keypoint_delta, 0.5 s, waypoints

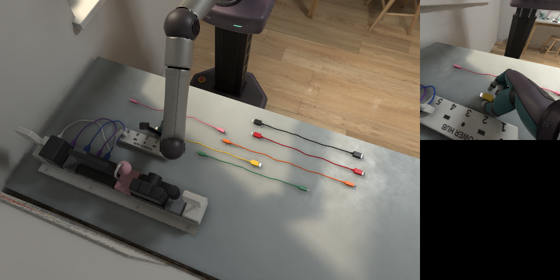R -203 983 511, -51 84 20, 36 0 93, 16, tips 15 25 125, 15 69 126, 6 43 74, -10 40 66, -21 40 59. Base. Camera 1797, -1 90 43, 100 1 0

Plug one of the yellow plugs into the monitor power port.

R503520505501499505498499497t500500500i500500500m500500499r499500499l500500500 B500500500
